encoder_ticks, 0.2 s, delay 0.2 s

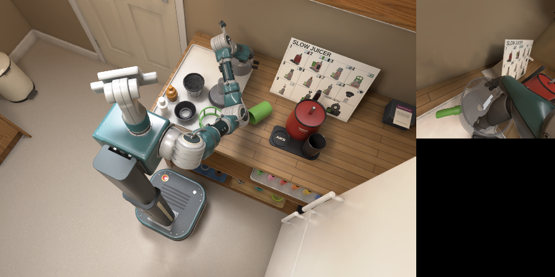R joints 54 13 -41 78 4 -101 90, 691 -107 977, 21 13 -97, 53 -85 0, 86, tips 12 2 126, 24 103 125, 6 102 126, -9 40 66, -21 39 60. Torso joints 738. Base. Camera -212 -374 2151, 35 17 -92, 43 -90 0
2659,2198,1578,2941,2094,898,3074,86,12,2,126,24,103,125,6,102,126,-9,40,66,-21,39,60,738,0,0,2048

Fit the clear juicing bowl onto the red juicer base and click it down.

2671,2336,1666,3085,2242,892,2868,96,18,-38,109,24,102,126,5,131,115,-10,41,66,-20,39,59,738,0,0,2048
